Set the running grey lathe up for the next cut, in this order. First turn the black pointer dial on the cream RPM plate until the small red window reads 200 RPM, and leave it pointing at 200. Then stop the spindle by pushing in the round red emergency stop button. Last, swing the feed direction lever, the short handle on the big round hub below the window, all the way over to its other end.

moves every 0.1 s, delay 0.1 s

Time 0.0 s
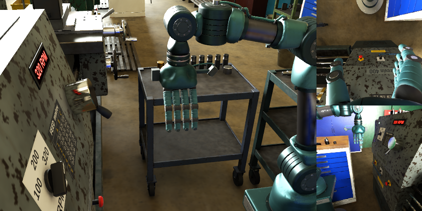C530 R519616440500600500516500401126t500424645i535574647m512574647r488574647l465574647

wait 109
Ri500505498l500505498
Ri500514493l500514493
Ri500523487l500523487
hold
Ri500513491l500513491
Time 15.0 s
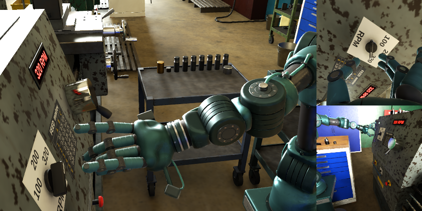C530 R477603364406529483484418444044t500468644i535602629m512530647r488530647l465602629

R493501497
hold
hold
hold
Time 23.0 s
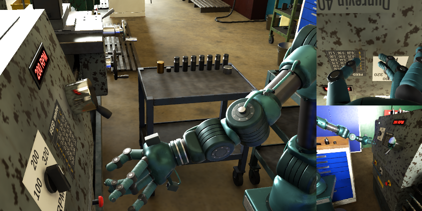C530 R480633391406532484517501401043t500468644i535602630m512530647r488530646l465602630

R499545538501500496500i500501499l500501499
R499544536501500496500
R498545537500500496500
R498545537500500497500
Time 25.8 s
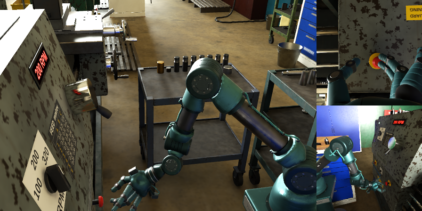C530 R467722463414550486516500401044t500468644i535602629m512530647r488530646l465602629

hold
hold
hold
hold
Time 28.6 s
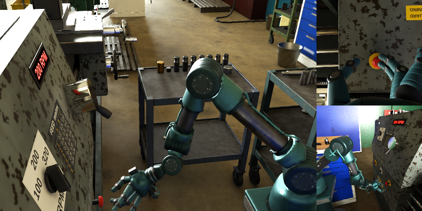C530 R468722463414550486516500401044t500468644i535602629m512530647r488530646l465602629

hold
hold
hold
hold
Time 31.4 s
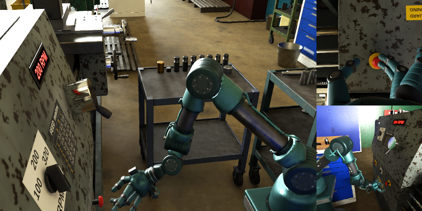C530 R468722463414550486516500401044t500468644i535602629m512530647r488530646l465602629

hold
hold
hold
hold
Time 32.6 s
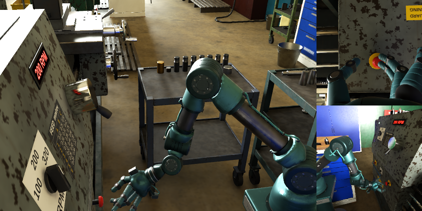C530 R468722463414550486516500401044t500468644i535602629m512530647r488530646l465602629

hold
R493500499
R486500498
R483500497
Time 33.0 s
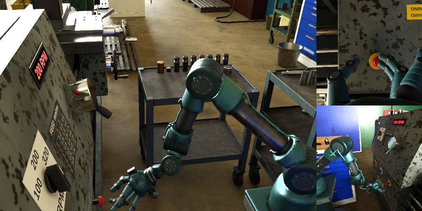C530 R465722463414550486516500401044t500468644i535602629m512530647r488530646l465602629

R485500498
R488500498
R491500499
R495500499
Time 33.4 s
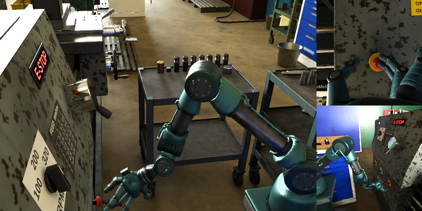C530 R460722462414550486516500401044t500468644i535602629m512530647r488530646l465602629

hold
hold
hold
hold
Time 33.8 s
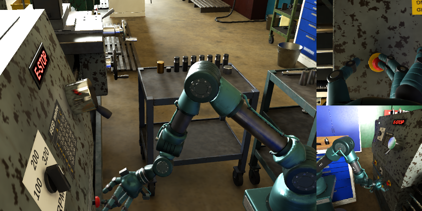C530 R459723462414550486516500401044t500468644i535602629m512530647r488530646l465602629

Rr500501501
hold
R500499500t500498500m500501500r500502501
R506499501t500495500m500505500r500506500
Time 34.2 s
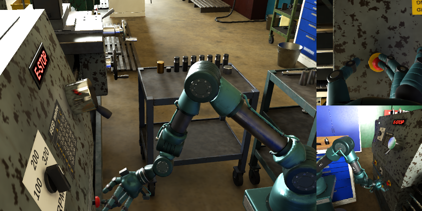C530 R459722462414550486516500401044t500468644i535602629m512530647r488530647l465602629

R515498502r500508500
R526493504500500499500r500505500
R534486505500500498500r500501500
R534472504500500497500
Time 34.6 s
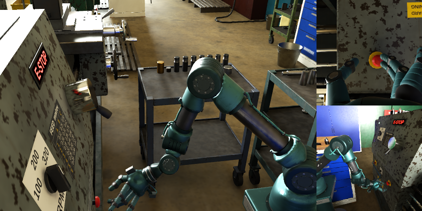C530 R467720463415551486516500401053t500464644i535602629m512534647r488536647l465602629

R529460502500500496500
R519451500501500496500
R510448499501500496500
R504446498501500495500
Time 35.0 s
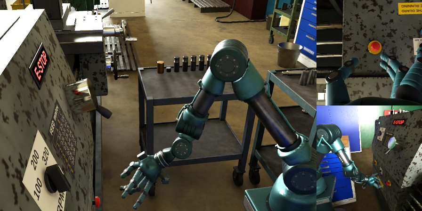C530 R478703464417555487516500401053t500464644i535602629m512535646r488535647l465602629

R501445498501500495500
R500445497500500495500
R500445497500500495500
R500445497501500496500
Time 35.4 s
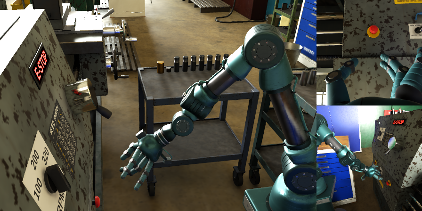C530 R478681463421560487516500401053t500464644i535602629m512535646r488535647l465602629

R500446497501500496500
R500446497501500496500
R501445497501500495500
R501445497501500496500
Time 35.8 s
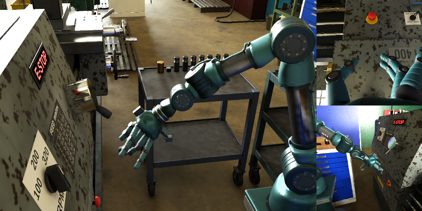C530 R479658462425565488516500401053t500464644i535602629m512535646r488535647l465602629

R500446498500500496500
R500450498500500496500
R500455498
R500466498500500498500
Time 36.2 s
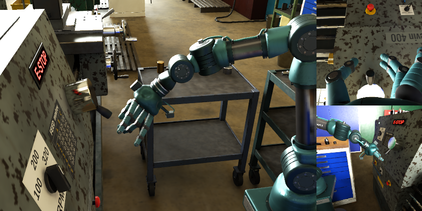C530 R479636461429569488516500401053t500464644i535602629m512535646r488535647l465602629

R500476499
R500487499
hold
hold
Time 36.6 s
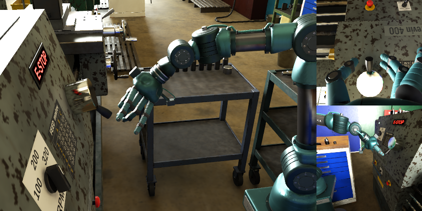C530 R479627460430570488516500401053t500464644i535602629m512535646r488535647l465602629

hold
hold
R493501499t500501500m500499500r500499500
R486500498t500504500m500496500r500495500
R482500497t500505500m500495500
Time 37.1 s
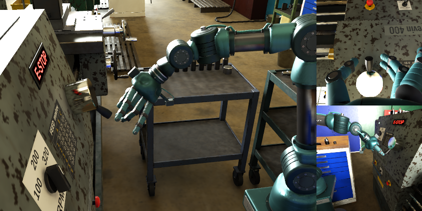C530 R476627460430570488516500401052t500464644i535602629m512534647r488534647l465602629

R483500497m500495500r500495500
R483500498t500505500m500495500r500495500
R485500498t500504500m500495500r500495500
R487500498t500504500m500495500r500494500
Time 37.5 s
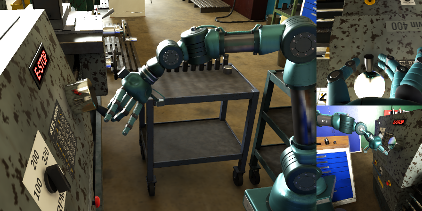C530 R470627459430570488516500401042t500469644i535602629m512528647r488528647l465602629

R488500498t500504500m500495500r500494500
R491500498t500504500m500495500r500494500
R494500499t500504500m500495500r500494500
R498499499501500500500t500504500m500495500r500494500
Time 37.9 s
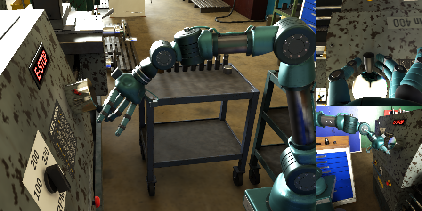C530 R466627458430570488516500401032t500472644i535602629m512522647r488522647l465602629

Rt500504500m500495500r500494500
R500500500500500500500t500504500m500495500r500494500
Rt500504500m500495500r500494500
Rt500504501m500501500r500499500
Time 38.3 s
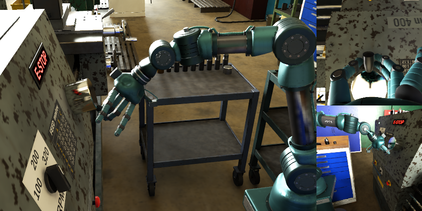C530 R466627458430570488516500401024t500475644i535602629m512519647r488517647l465602629

Rt500501500
R500500502502500500500t500510497i500498502m500490497r500489496l500498502
R500500504506498501500t500520492i500496504m500480493r500480492l500496504
R499500506510497502500t500527487i500494505m500474489r500474488l500494505
R499499509514497502500i500494505l500494505
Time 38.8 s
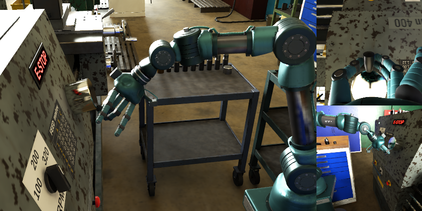C530 R465627458430570490518504402020t500478644i535601630m512518647r488516647l465601630

R498498511517496502500i500494505m500475489r500475488l500494505
R498497511519496503500t500526488i500494505l500494505
R498496512519496504500i500493505l500493505
R498496511519495504500i500493505l500493505
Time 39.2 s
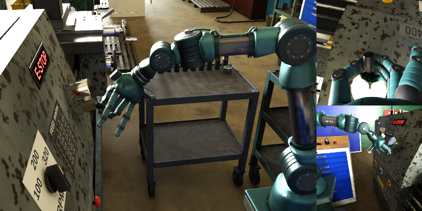C530 R465627462428569501523526406019t500479643i535595636m512517647r488515647l465595636

R497495511520495503500
R497494510520496503500i500494503l500494503
R497493510520496504500i500497502l500497502
R497492509520495504500
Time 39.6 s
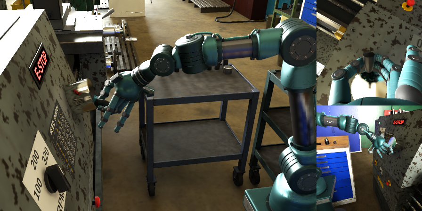C530 R463624467423562516528555421019t500479643i535586641m512517647r488515647l465586641

R497492509520495503500i500496502l500496502
R497491508519496503500i500498501l500498501
R497491507518496504500
R497491506516496504500i500499500l500499500
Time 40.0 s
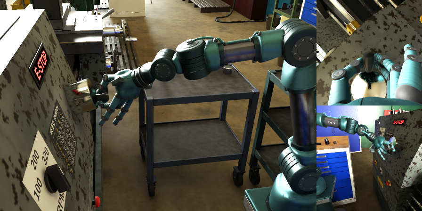C530 R462622471420554525531573439019t500479643i535583643m512517647r488515647l465583643

R498493504513497503500
R499495502510498502500
R499496501506499501500i500497501l500497501
Ri500496502l500496502
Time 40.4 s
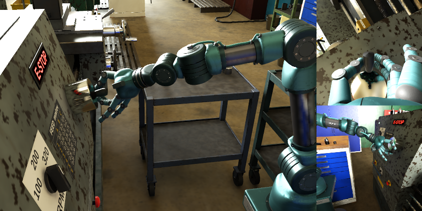C530 R461619472416546530530585456019t500479643i535582643m512518647r488515647l465582643

R500497501
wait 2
Rt500513495m500487495r500487495
R501497501t500499500i500501500m500499500r500499500l500501500
R502496502m500501500r500501500
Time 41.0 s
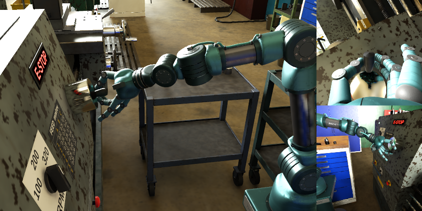C530 R461619472416545531531585458020t500479643i535578645m512519647r488516647l465578645

R503497502t500499500
R510496503t500498500r500499499
R518495503m500498499
R530491505t500494500i500501499m500502499r500501498l500501499
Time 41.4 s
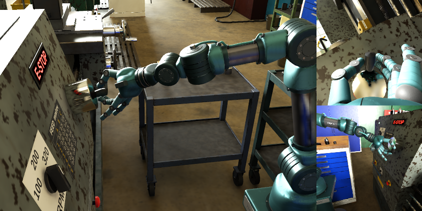C530 R464618473416545531530586458025t500478643i535579645m512523648r488521648l465579645

R538490506t500491501i500510494m500507499r500509499l500510494
R543489506t500487501i500513493m500510500r500513500l500513493
R539491506t500486501i500514492m500512500r500514500l500514492
R531492505t500485500i500512491m500512500r500512500l500512491
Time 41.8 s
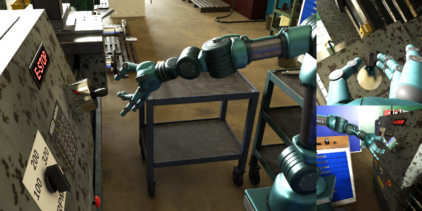C530 R479613476416544531530586458040t500470644i535589640m512528647r488528647l465589640

R520495503i500510492r500509500l500510492
R510497502t500493500i500508493l500508493
R504500501t500497500i500508493l500508493
Ri500504496l500504496
